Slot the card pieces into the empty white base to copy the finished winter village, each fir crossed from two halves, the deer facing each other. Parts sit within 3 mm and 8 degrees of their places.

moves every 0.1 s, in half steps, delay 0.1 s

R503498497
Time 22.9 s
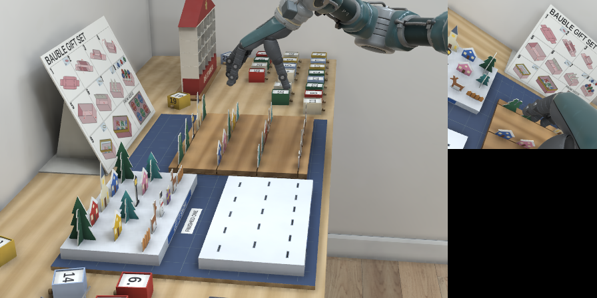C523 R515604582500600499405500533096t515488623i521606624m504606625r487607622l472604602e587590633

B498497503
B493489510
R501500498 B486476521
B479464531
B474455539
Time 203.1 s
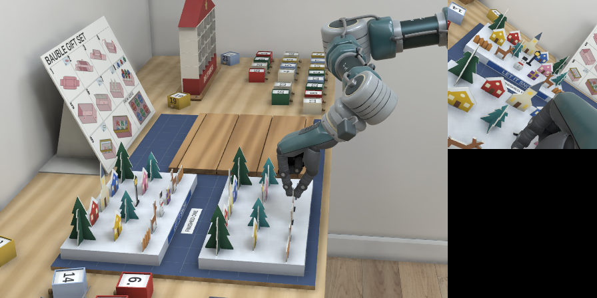C523 R529638526489599501405489531000t516538624i518550625m506545563r490543556l478541551e563590602

R501510496504502498500
R501508498
R501510498
R503512500
R503514500
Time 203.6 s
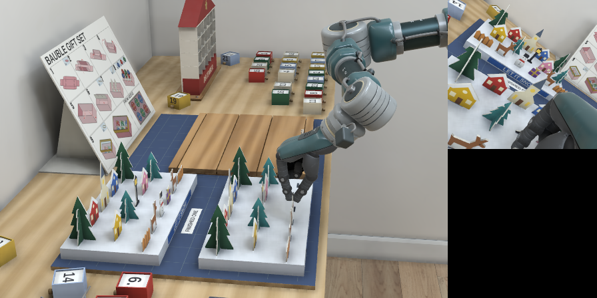C523 R528641526490599504406489532000t516538624i518550625m506545563r490543556l478541551e563591600

R501514498
R501510498
hold
hold
hold
R501498498t501505499i500496499
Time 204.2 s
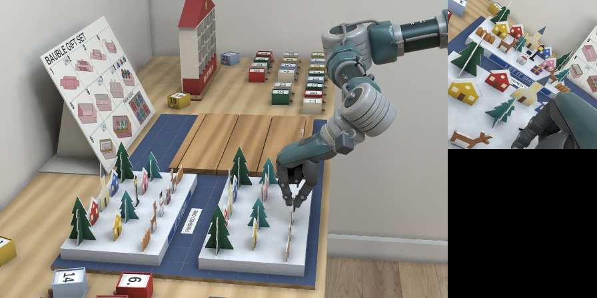C523 R529643526490599504406489532000t516538624i518550625m506545563r490543556l478541551e563593600

Rt499500500i500499500
Rt500499500i500501500
R501498498t500498500i500501500
Rt501498500i500503500
Rt501498499i500505500
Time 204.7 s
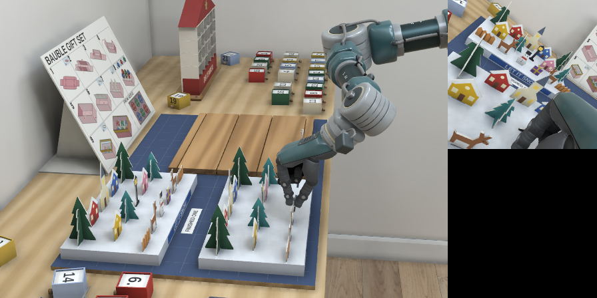C523 R529643526490599504406489532000t515535624i518550625m506545563r490543556l478541551e563592600

Rt500492499i498516499m500499504r500499502l500500502
Rt499491499i497520498m500498507r500498506l500499503
R503490497t499494501i498512499m500498507r500499505l501498506
R503474497t500500501i499503501m500500505l500499504
R505466515t500503501i500498501m500501504r500500502l500500503e498476517
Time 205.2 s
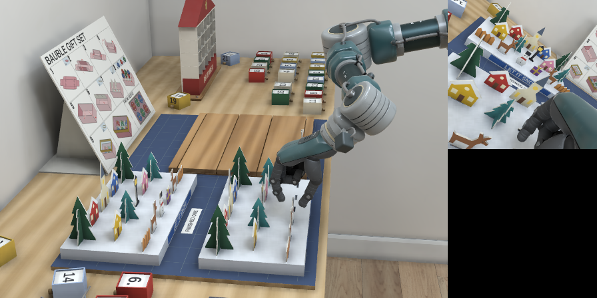C523 R529642526490599504406489532013t515526624i515567625m507543570r490541561l478540555e563592600

R509472548m500500502r500500502l500500502
R515484581m500500502r500500502
R517494602r500500502l501500502
R521502610m500501501e538494609
R521504613r500500501l501500501e547488611
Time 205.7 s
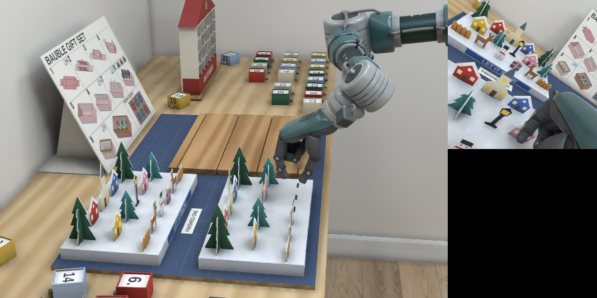C523 R531637542489599503406489532009t515529625i516565625m507543573r490541564l478540559e566589614

R520506612500500500500r500499501l500499501
R518506611
R521508610r500499501
R521508610500500500500e582486597
R519512606
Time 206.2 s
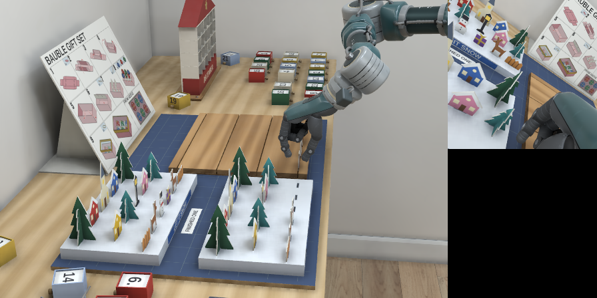C523 R535639571489599503406489532010t515529625i516565625m507544574r490540566l478539560e580587641

R517512599
R516514582
R513514561
R508512536
R503506515
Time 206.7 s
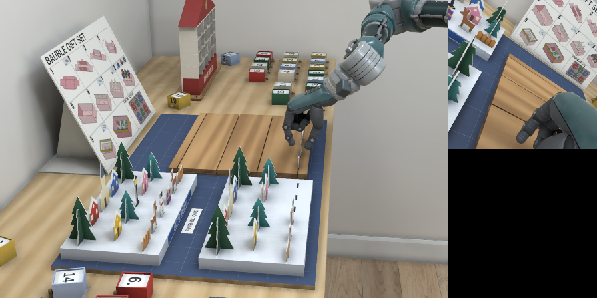C523 R538642592489599503406489532010t515529625i516565625m507544574r490540566l478539560e600586659

hold
hold
hold
R501516496499498502500t500504500i500498500
R501532496t500506499i500496500
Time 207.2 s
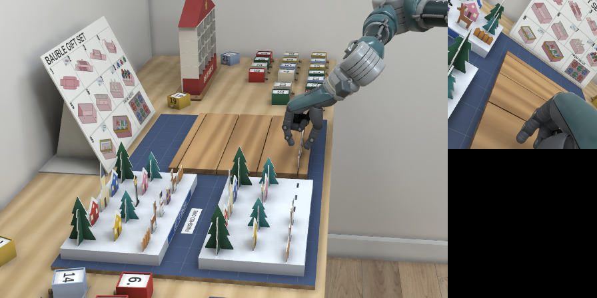C523 R538643594489599503406489532010t515530625i516565625m507544574r490540566l478539560e602586660

R503538497e500512497
R501526498t500505500i500496500
R501514498i500496500
Rt500503500i501496500
Rt500504500i501495500
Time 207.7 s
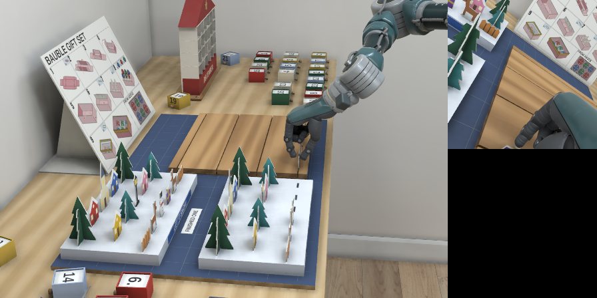C523 R538650593489599502406489531000t515537625i516559625m507544574r490540566l478539560e602588660

Rt500505500i501495500
Ri500495500
Rt500501500i500496500
R500500497t500505498i500496498r500500499l501500499
Rt501510496i502492496m500500497r500500497l501500497
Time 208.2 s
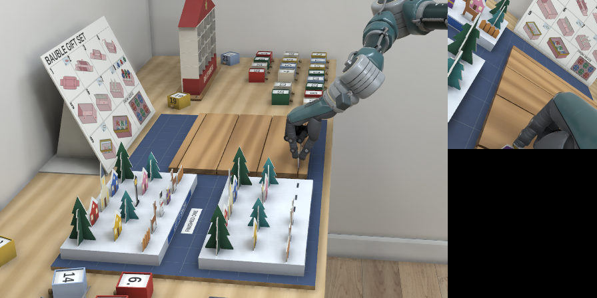C523 R538650593489599502406489531000t515540625i516554626m507544574r490540566l478539560e602588660

R503498497t501511496i502491496
R503488497t501511496m500500497r500500497l501500497
R501474496m500500497r500500497l501501497
R497468479m500500497
R493470449t501509497i501490496m500500497r500500497l500500498
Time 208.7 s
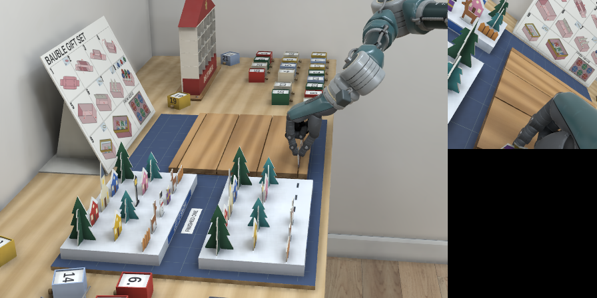C523 R538647593489599502406489531000t515542624i517554625m507544569r490540561l479539555e602587660

R490476417m500500497r500501497l500500498e430502450
R485484398e414504431
R485488389m500500497r500501498l500501498e413510420
R486490388e418510414
R486492388e425510406
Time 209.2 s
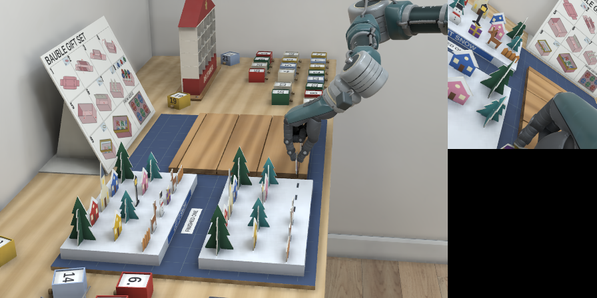C523 R535642571489599502406489531000t515541624i516553625m507544565r490541558l479540552e585588646

R485492389m500501498r500501499l500501499e433510403
R485496392e443510404
R487498399
R490504417499498502500r499501499l500501499
R494512439
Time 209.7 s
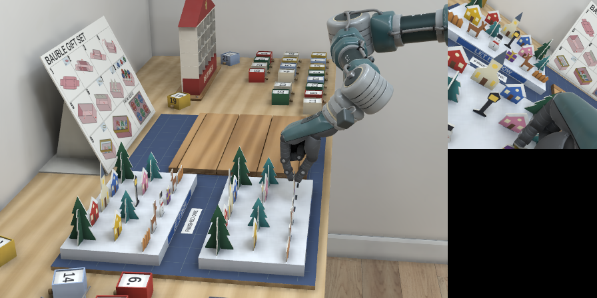C523 R531641545489599502406489531000t515541624i516553625m507545563r490542557l478541551e569590622

R497514466
hold
hold
hold
hold
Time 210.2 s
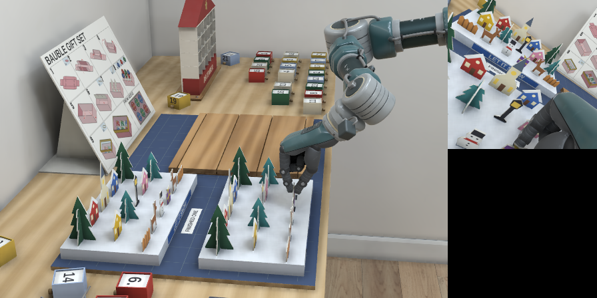C523 R531643539489599501405489530000t515541624i516553625m507545563r490542556l478542551e567593614

R504504498
R504510498500500503500
R504512498
R503510497
R503510497
R503514497
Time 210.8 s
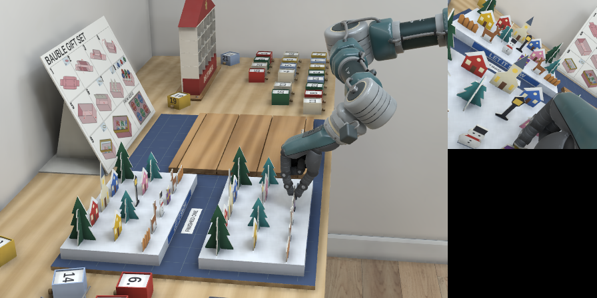C523 R531645539487599501406488530000t515541624i516553625m507545563r490542556l478542551e567594614

R501514498
R501514498e500500500
hold
hold
hold
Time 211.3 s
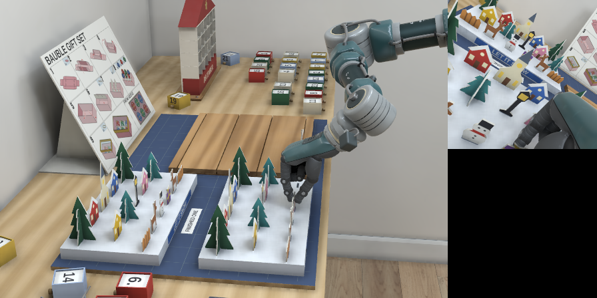C523 R531648539487599501406488530000t515541624i516553625m507545563r490542556l478542551e567595614

Rt501507498i501493498
Rt500502499i500498499
R501498498t500499500i500501500
Rt500499500
Rt500498500i500502500
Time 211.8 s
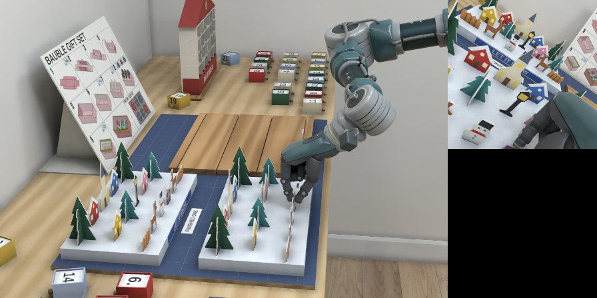C523 R531648539487599501405488530000t515540624i516554625m507545563r490542556l478542551e567595614

Rt500498500i500502500
Rt500493500i499506500m500500502r500499501l500499501
Rt501491500i499508500m500501504r501497503
R501494498m500499506r500498506l501498505
R503478497t500496500m500497506l501499503
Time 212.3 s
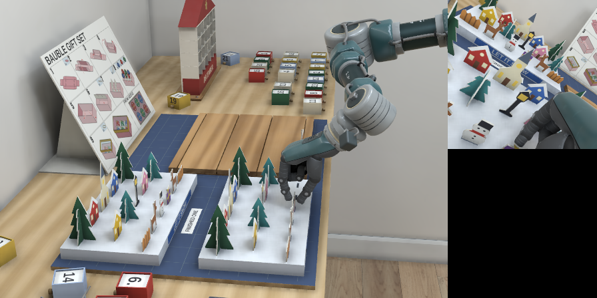C523 R531648539487599501405488530004t515534624i516560625m507545565r490541557l478541551e567595614

R503466508m500498505l501499506
R508462533m499499504r500500502
R512470566r500500502l500499504
R515482592m500500502r500500502l500500502e539482592
R518494608m500501502r500500502e553482601
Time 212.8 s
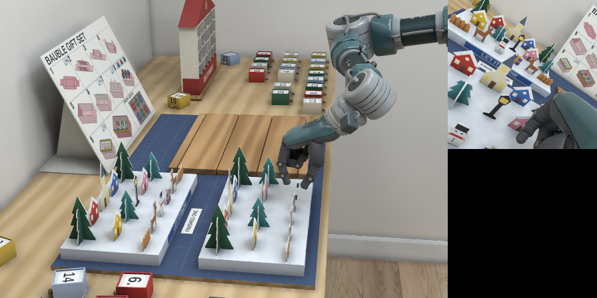C523 R532641545487599501406487530009t515530624i515564625m506543573r490540563l478539558e569592621

R520500612501500498500r500500502e563480605
R520500612e574486601
R518500611e582482597
R520502612
R518502611
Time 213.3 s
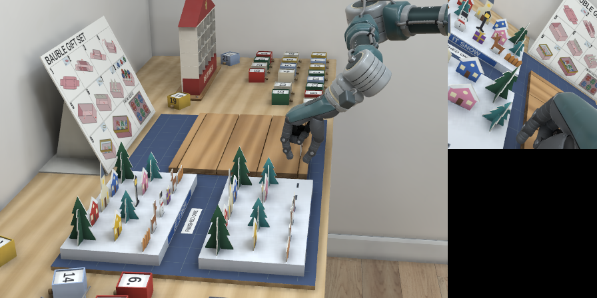C523 R536641573488599502405488530009t515530624i515564625m506544574r490540566l478539559e585587646

R521504610501502498500
R518502611e607482566
R518502611e612478560
R518502611500500500500e616480550
R519506609e614486540
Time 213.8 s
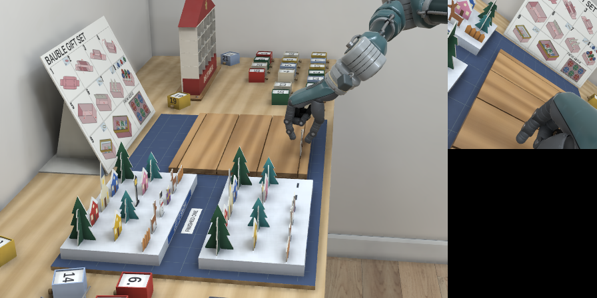C523 R539642602488599502406488531009t515530624i515564625m506544574r490540566l478539559e611583665

R519508604e603486528
R515510590e582486518
R512510566
R507510543
hold
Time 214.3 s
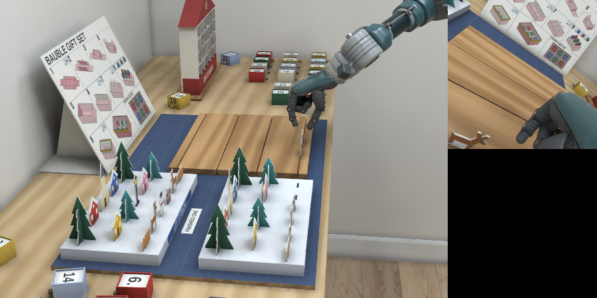C523 R543644626488599502406488531009t515530624i515564625m506544574r490540566l478539559e634580672

hold
hold
hold
hold
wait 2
R503514497t500504500i500496500
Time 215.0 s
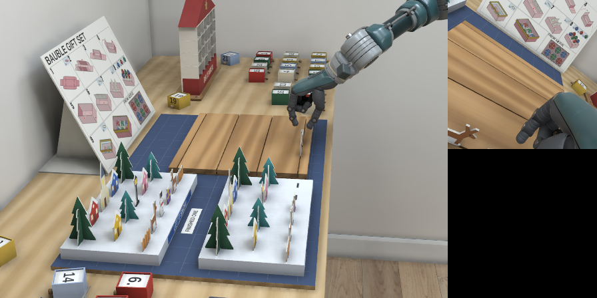C523 R543645629488599502406488531009t515530624i515564625m506544574r490540566l478539559e636580672

R504528498
R503532500t500504500i500495500
R501522498t500504500i500495500
R503512497t500504500i500495500
R503506497501500498500t500504500i501495500
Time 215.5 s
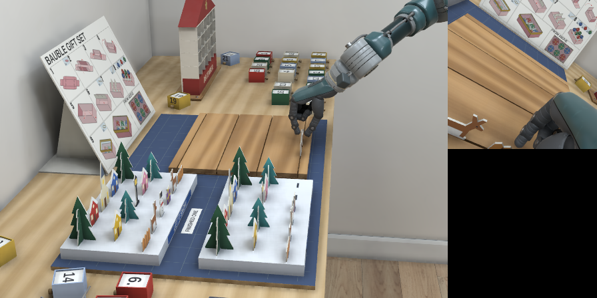C523 R543651629488599502406488531001t515535624i516558626m506544574r490540566l478539559e635581672

Rt500504500i501495500
Rt500504500i501495500
Rt500504500
Rt500502499i500496499
Rt501506498i501492497m500500498r500500499l501500499
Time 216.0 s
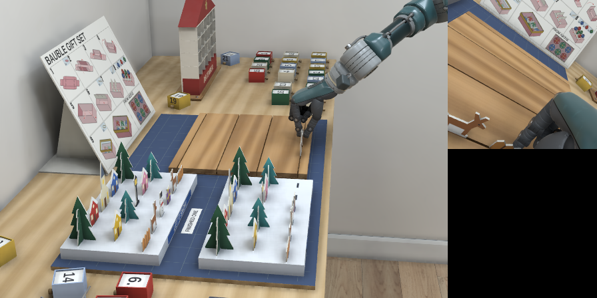C523 R543651629489599503406489531000t515539625i517553626m506544574r490540566l478539559e634581672

R501498498t501510496i502489496m500500497r500500497l501500497
Rm500500497
R501486498t501511496m500500497r500500497
R503470497m500500497r500500497l501500498
R501446490i501490496m500500497l501500498
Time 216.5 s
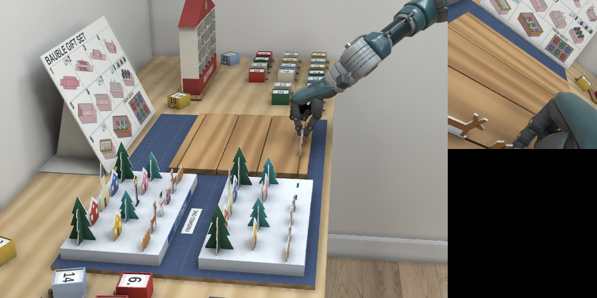C523 R543650629489599503406489531000t515540624i517552626m506544570r490540562l479539557e634581672

R498422477t501510497m500500497r500500497l500500498
R494416455m500500497r500501497l500500498
R490428423
R485454398498500499500m500500497r500501498l500501498
R483482382e390500471
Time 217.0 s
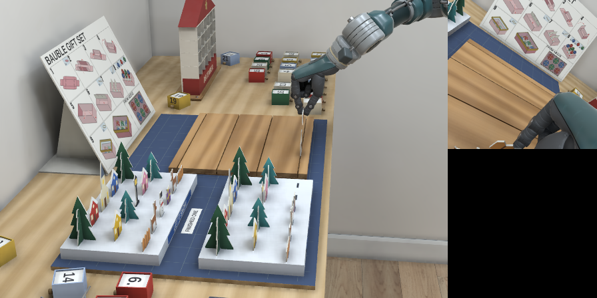C523 R542633618489599503406488531000t515540624i517552625m506544566r490540558l479540553e630579671

R483506379e381508458
R483518379m500501498r500501499l500501499e380512449
R484528381e382520435
R484532381
R484532383499500502500r499501499l500501499
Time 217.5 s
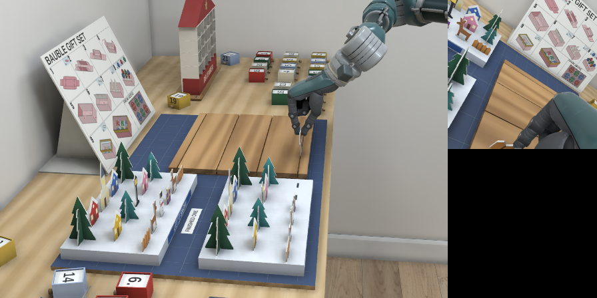C523 R538635589489599502406489531000t515540624i517552625m506545563r490542557l478541552e601581660

R485534392
R488534410e432528426
R492532435
R497524463
R500512484
